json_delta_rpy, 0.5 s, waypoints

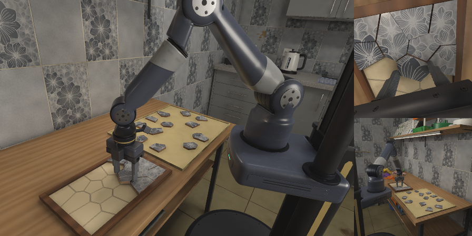R 506 171 32, 0 0 -100, -97 26 0, 62. Base. Camera 277 659 479, 14 -90 -41, -98 -19 8

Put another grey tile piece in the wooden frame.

{"arm": {"position": {"x": 0.0, "y": -1.2, "z": 4.4}, "rotation": {"roll": -0.1, "pitch": 0.1, "yaw": 1.0}, "grip": 0.70}}
